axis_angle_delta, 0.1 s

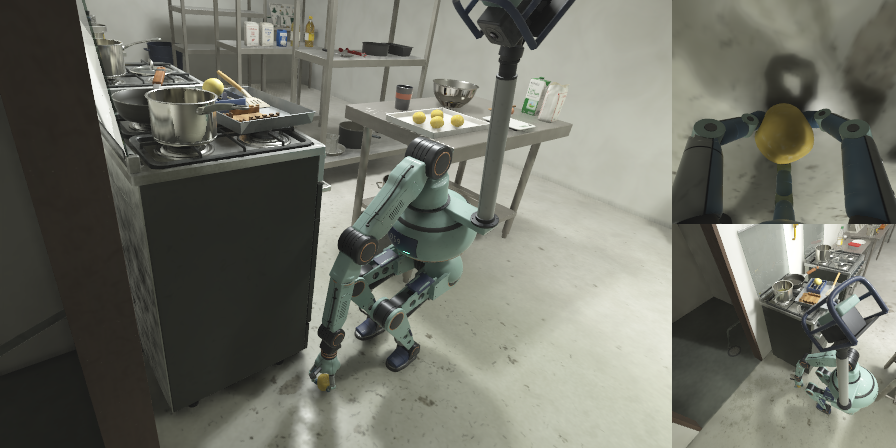R 346 27 22, 1 1 -100, -22 -98 -1, 42, tips 0 -29 145, 25 15 145, -25 15 145. Base. Camera 1058 822 1314, -57 -66 -49, -79 60 10

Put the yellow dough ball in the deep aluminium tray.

position: 0.0 0.0 0.0; gripper: 2.5; thumb: 0.0 0.5 0.0; index: -0.5 -0.3 -0.1; middle: 0.5 -0.3 -0.1
